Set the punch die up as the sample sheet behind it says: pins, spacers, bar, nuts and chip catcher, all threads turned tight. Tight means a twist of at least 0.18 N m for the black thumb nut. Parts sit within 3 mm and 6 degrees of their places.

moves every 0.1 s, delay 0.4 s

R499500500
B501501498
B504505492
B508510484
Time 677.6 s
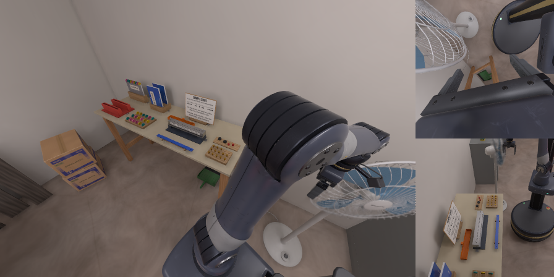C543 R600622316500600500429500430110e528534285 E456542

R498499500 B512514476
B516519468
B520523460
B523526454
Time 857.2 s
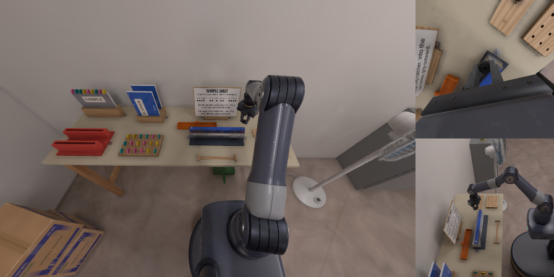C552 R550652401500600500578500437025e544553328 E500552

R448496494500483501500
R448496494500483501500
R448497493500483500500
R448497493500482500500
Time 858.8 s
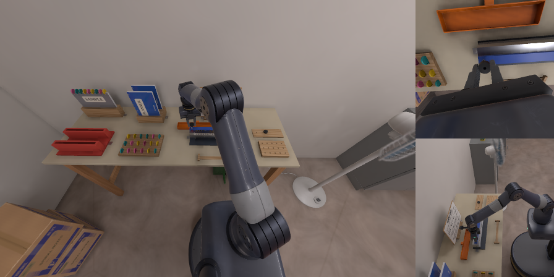C552 R474651392500600500598500522025e507556324 E500552

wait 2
R502500499
R502501499
R502502499
R501503499
R501503499
R501503499
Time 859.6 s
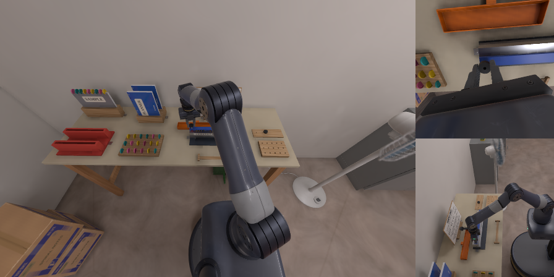C552 R473652392500600500598500522025e507556324 E500552

R501502499
R501502499
R501502499
R501499499
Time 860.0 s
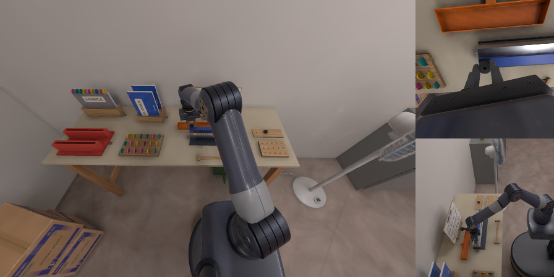C552 R474653392500600499598500522025e507557325 E500552

hold
hold
hold
hold
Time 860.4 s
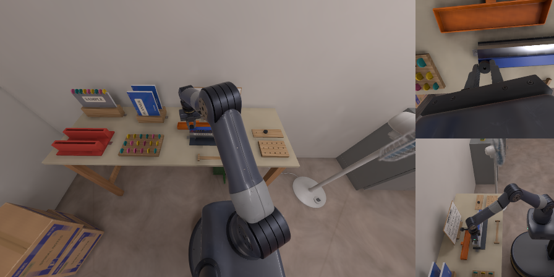C552 R474654392500600500598500522025e507557325 E500552

hold
R501499499500502500500
R501499499500513500500
R501499499500527500500
R501499499500540500500
R501499499500547500500
R501499499500551500500
R501499499500552500500
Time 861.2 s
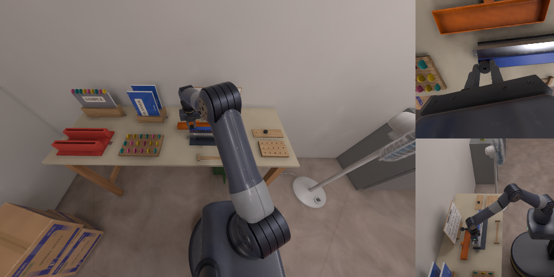C552 R474654392500600500600500508025e507557325 E500552

R501499499500552499500
R501499499500553499500
R501499499500552499500
R501499499500551499500
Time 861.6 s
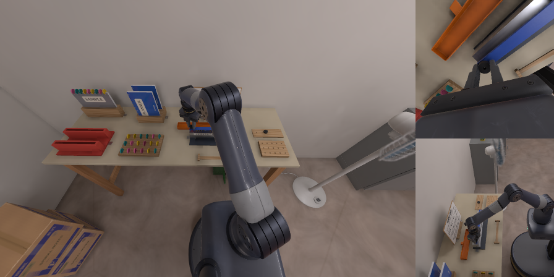C552 R474654392500600500581500442025e507557325 E500552

R501499499500552499500
R501499499500552499500
R501499499500552499500
R501499499500552499500
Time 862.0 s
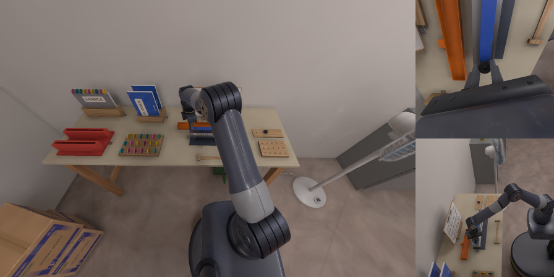C552 R474654392500600500516500401025e507557325 E500552

R501498499500552499500
R501498499500552499500
R501498499500552499500
R501498499500552499500
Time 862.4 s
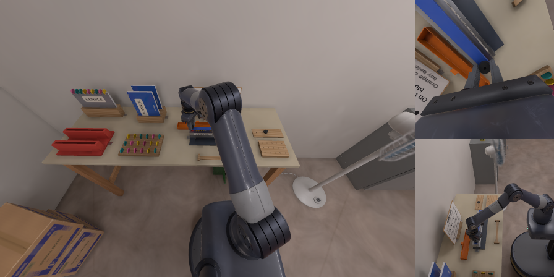C552 R474654392500600500442500418025e507557325 E500552

R501498499500552499500
R501498499500552499500
R501498499500552499500
R501498499500552499500
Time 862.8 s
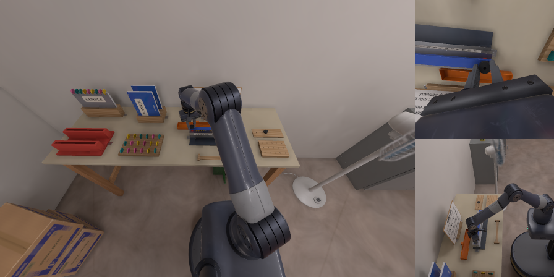C552 R474654392500600500402500482025e507557325 E500552

R501498499500552499500
R501498499500552499500
R501498499500552499500
R501498499500553499500
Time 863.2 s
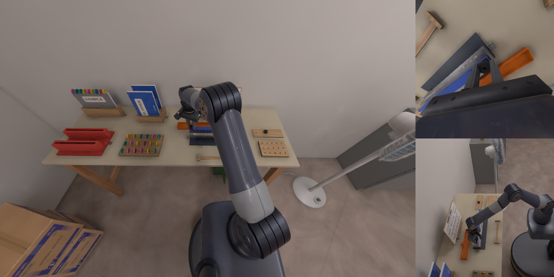C552 R474654392500600500418500557025e507557325 E500552

R501498499500553499500
R501498499500552499500
R501498499500551499500
R501498499500549499500
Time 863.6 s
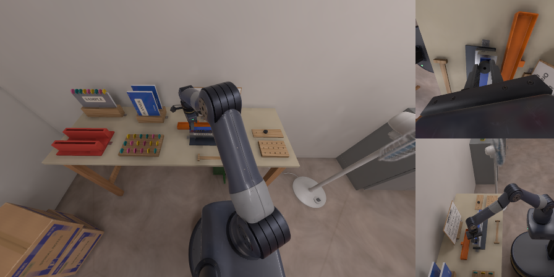C552 R474654392500600500481500598025e507557325 E500552

R501498499500539499500
R501498499500525500511
R501498499500512500500
R501499499500504500500
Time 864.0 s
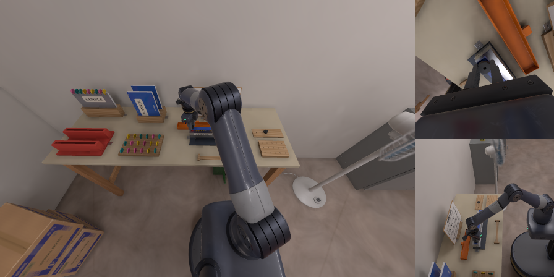C552 R474654392500600500555500584025e507557325 E500552

hold
R501499499500498500500
R501499499500486500500
R501499499500473500500
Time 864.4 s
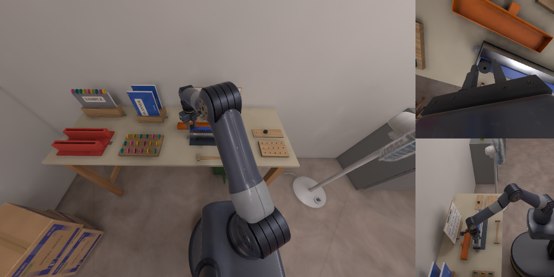C552 R474654392500600500579500562036e507557325 E500552

R501499499500460500500
R501499499500452500500
R501499499500448500500
R501499499500448501500
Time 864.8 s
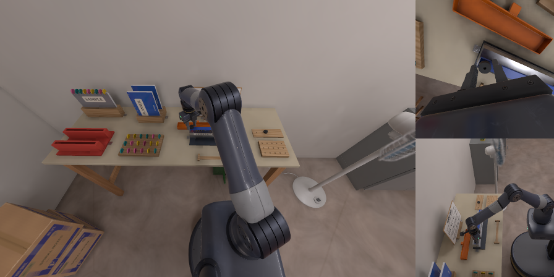C552 R474654392500600500569500572036e507557325 E500552

R501499499500448501500
R501499499500448500500
R501499499500448500500
R501499499500448501500
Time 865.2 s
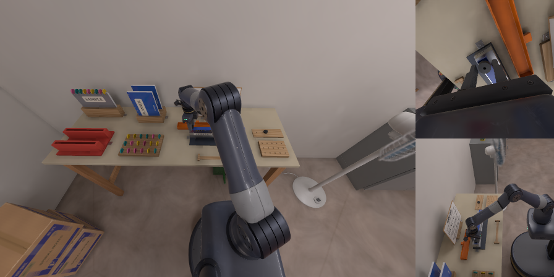C552 R474654392501600500505500600036e507557325 E500552

R501499499500448501500
R501499499500448500500
R501499499500448500500
R501499499500448500500
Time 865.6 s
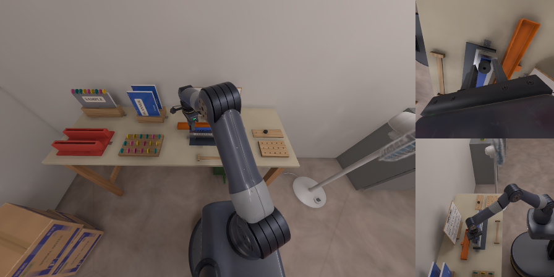C552 R474654392500600500434500575036e507557325 E500552

R501499499500447500500
R501499499500448501500
R501499499500448501500
R501498499500448500500
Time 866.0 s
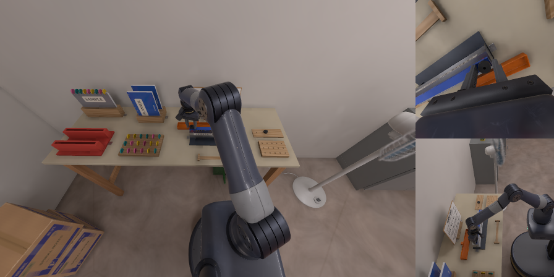C552 R474654392500600500400500506036e507557325 E500552

R501498499500448500500
R501499499500448500500
R501500499500448500500
R501499499500448500500
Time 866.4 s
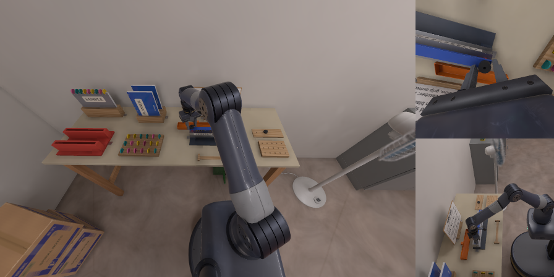C552 R474654392500600500425500434036e507557325 E500552

R501499499500448501500
R501499499500447501500
R501499499500448500500
R501499499501448500500
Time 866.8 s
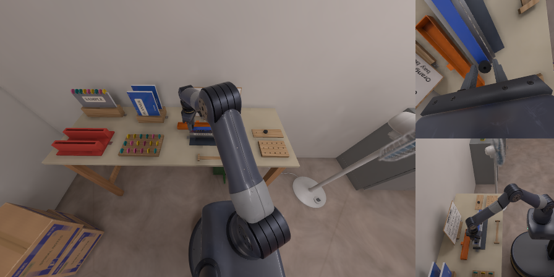C552 R474654392501600500493500400036e507558325 E500552

R501499499500448501500
R501498499500447501500
R501499499500448500500
R501499499500450500500
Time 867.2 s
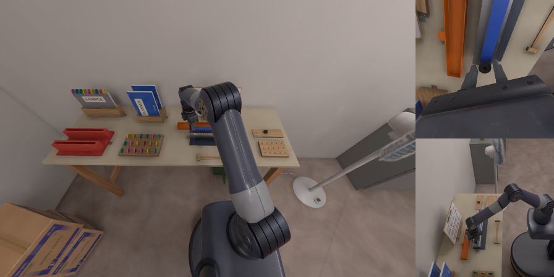C552 R474654392501600500566499425036e507557325 E500552

R501500499500461500500
R501500499500476500500
R501499499500488500500
hold
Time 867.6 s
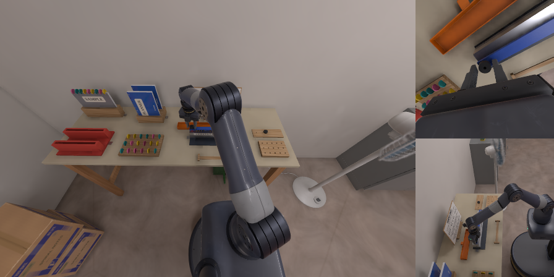C552 R474654392500600500600500492036e507557325 E500552

R501499499
hold
R501499499500500501481
hold
